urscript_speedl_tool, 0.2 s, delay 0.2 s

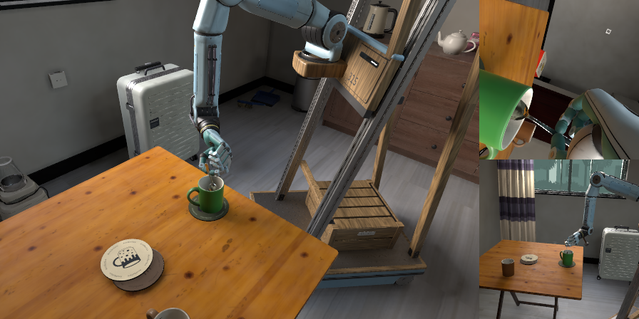R -55 551 699, -38 35 -86, 91 -5 -42, 0, tips 18 37 107, 19 52 107, 7 43 69, -10 41 61, -22 40 56. Camera 1338, 4 58 82, 100 -6 0

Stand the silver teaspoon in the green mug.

speedl(in_tool([0.034, -0.002, 0.012, 0.00, 0.00, 0.00]), a=5)
rq_move(254)
set_thumb([0.000, 0.000, 0.000])
set_index([0.000, 0.000, 0.000])
set_middle([0.000, 0.000, 0.000])
set_ring([0.000, 0.000, 0.000])
set_little([0.000, 0.000, 0.000])
